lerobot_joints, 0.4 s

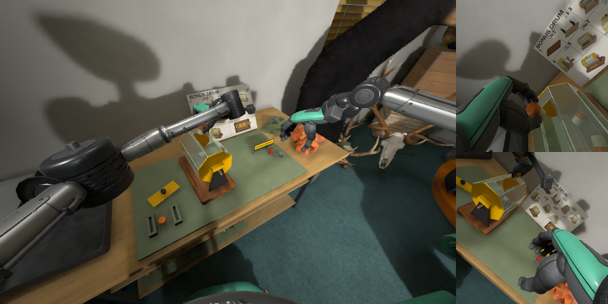R joints 75 85 -69 117 90 -57 2, 452 -296 287, 0 1 -100, 86 50 0, 57, tips 15 10 125, 21 83 125, 4 83 125, -13 83 121, -27 86 109. L joints 79 -2 -78 62 15 -98 69, 620 -1 269, 18 39 -90, -91 -29 -30, 23, tips 15 -29 124, 24 -66 125, 7 -67 125, -10 -43 56, -22 -42 50. Torso joints 341. Base. Head -9 40. Camera 101 -14 605, 73 -12 -68, -16 -99 1
{"right_j1.pos": 75.0, "right_j2.pos": 84.7, "right_j3.pos": -68.9, "right_j4.pos": 116.8, "right_j5.pos": 89.5, "right_j6.pos": -57.2, "right_j7.pos": 2.0, "right_grip.pos": 60, "right_thumb_x.pos": 15.2, "right_thumb_y.pos": 10.4, "right_thumb_z.pos": 124.6, "right_index_x.pos": 21.3, "right_index_y.pos": 83.0, "right_index_z.pos": 125.4, "right_middle_x.pos": 3.9, "right_middle_y.pos": 82.6, "right_middle_z.pos": 125.5, "right_ring_x.pos": -12.7, "right_ring_y.pos": 83.2, "right_ring_z.pos": 121.1, "right_little_x.pos": -27.5, "right_little_y.pos": 85.6, "right_little_z.pos": 109.1, "left_j1.pos": 78.9, "left_j2.pos": -1.7, "left_j3.pos": -78.1, "left_j4.pos": 62.4, "left_j5.pos": 14.8, "left_j6.pos": -98.3, "left_j7.pos": 69.3, "left_grip.pos": 24, "left_thumb_x.pos": 15.1, "left_thumb_y.pos": -28.6, "left_thumb_z.pos": 124.1, "left_index_x.pos": 24.3, "left_index_y.pos": -65.6, "left_index_z.pos": 125.2, "left_middle_x.pos": 6.5, "left_middle_y.pos": -66.8, "left_middle_z.pos": 125.2, "left_ring_x.pos": -10.0, "left_ring_y.pos": -43.2, "left_ring_z.pos": 56.2, "left_little_x.pos": -21.9, "left_little_y.pos": -41.8, "left_little_z.pos": 50.5, "t1.pos": 341.4, "forward.pos": 0.0, "left.pos": 0.0, "turn_left.pos": 0.0, "pan.pos": -9.4, "tilt.pos": 40.4}

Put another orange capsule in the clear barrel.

{"right_j1.pos": 75.0, "right_j2.pos": 84.7, "right_j3.pos": -68.9, "right_j4.pos": 116.8, "right_j5.pos": 89.6, "right_j6.pos": -57.2, "right_j7.pos": 2.0, "right_grip.pos": 59, "right_thumb_x.pos": 15.5, "right_thumb_y.pos": 11.0, "right_thumb_z.pos": 124.3, "right_index_x.pos": 21.3, "right_index_y.pos": 83.0, "right_index_z.pos": 125.4, "right_middle_x.pos": 4.1, "right_middle_y.pos": 82.0, "right_middle_z.pos": 125.9, "right_ring_x.pos": -12.7, "right_ring_y.pos": 83.4, "right_ring_z.pos": 121.2, "right_little_x.pos": -27.9, "right_little_y.pos": 85.5, "right_little_z.pos": 108.9, "left_j1.pos": 74.9, "left_j2.pos": -1.1, "left_j3.pos": -79.7, "left_j4.pos": 61.8, "left_j5.pos": 12.4, "left_j6.pos": -95.7, "left_j7.pos": 71.8, "left_grip.pos": 8, "left_thumb_x.pos": 16.1, "left_thumb_y.pos": -40.5, "left_thumb_z.pos": 121.1, "left_index_x.pos": 23.5, "left_index_y.pos": -61.1, "left_index_z.pos": 124.1, "left_middle_x.pos": 6.3, "left_middle_y.pos": -59.9, "left_middle_z.pos": 123.1, "left_ring_x.pos": -10.1, "left_ring_y.pos": -43.5, "left_ring_z.pos": 56.2, "left_little_x.pos": -21.3, "left_little_y.pos": -41.0, "left_little_z.pos": 51.2, "t1.pos": 341.4, "forward.pos": 0.0, "left.pos": 0.1, "turn_left.pos": 0.0, "pan.pos": -9.3, "tilt.pos": 40.4}
